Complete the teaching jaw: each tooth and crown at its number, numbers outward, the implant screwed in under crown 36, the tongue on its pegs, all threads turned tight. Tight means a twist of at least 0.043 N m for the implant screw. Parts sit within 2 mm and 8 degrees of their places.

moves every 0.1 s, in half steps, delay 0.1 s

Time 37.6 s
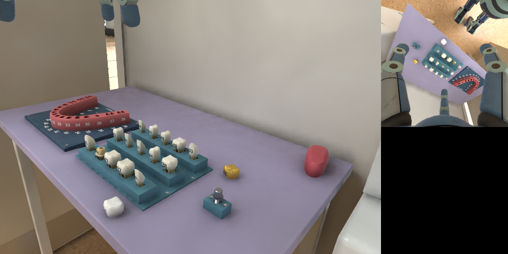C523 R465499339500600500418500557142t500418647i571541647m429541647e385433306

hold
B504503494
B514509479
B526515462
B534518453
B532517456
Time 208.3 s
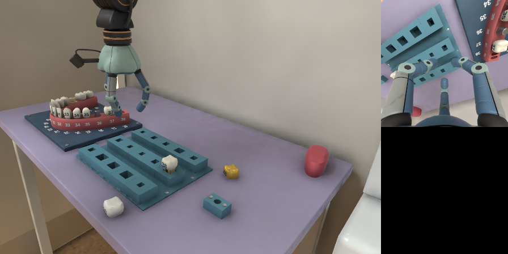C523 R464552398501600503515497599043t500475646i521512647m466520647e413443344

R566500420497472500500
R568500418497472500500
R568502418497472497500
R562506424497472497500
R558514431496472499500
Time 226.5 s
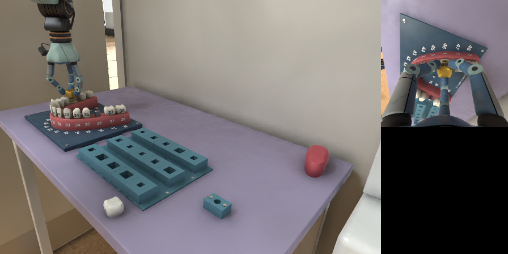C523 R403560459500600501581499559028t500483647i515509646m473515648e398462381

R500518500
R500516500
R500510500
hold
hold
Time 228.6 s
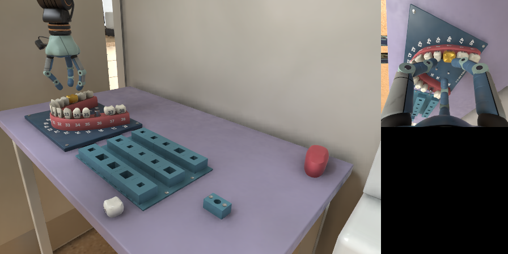C523 R407553452501600501575499567043t500475646i521512646m466520647e399455373

R548496416500478500500
R549500411499478501500
R549500411497478500500
R552500408499478499500
R549500409499478499500
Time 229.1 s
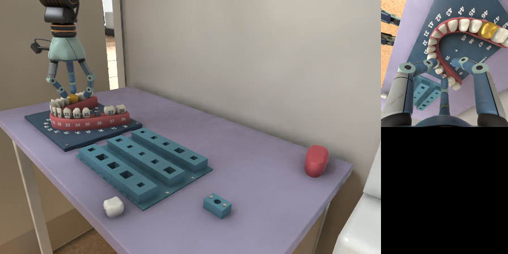C523 R421552428501600501559499581043t500475646i521512646m466520647e403445356

R549500409499478499500
R551500410497480500500
R552500408497480500500
R552500408499478499500
R551500410499478499500
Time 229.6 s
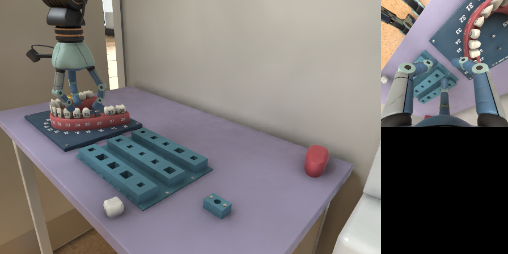C523 R434553403501600501541499591043t500475646i521512646m466520647e403438340

R549500409499478499500
R551500410499478499500
R551498410497478500500
R552498411497478500500
R552500408499480499500
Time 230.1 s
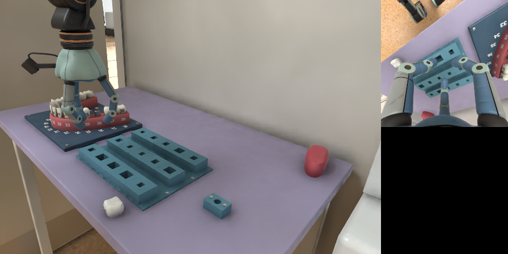C523 R448553378500600501521499598043t500475646i521512646m466520647e400435330

R552500408499480499500
R553500410499478499500
R553502410497478497500
R549504414496478499500
R542514424497478500500
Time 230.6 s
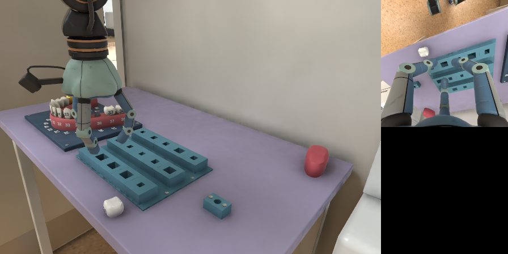C523 R461553353500600501501499600043t500475646i521512646m466520647e400435328

R536526440499480499500
R526536458499482499500
R516540474499484499500
R508534489499490499500
R504524496
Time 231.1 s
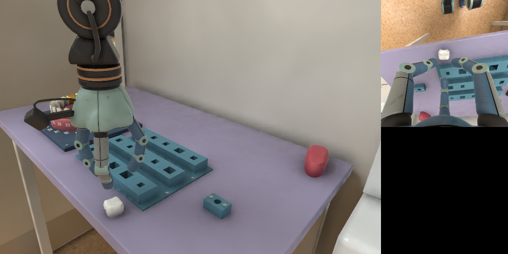C523 R467562343500600501485499599043t500475646i521512646m466520647e409437329

R500512500
R500504500
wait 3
Rm503498500
hold
hold
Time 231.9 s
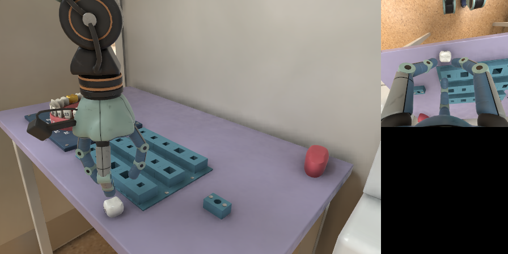C523 R468563343501600500485500599042t500475647i521512646m468519647e410437330

hold
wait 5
R494512497
R489524495
R489534495
R490538496
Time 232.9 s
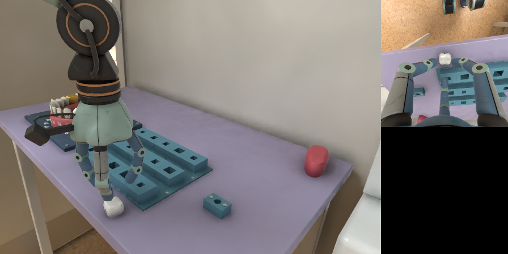C523 R466567342501600500485500599041t500475647i521512646m469518647e412438330

R494538497
R499532499
R499524499
R499518499
R500510500
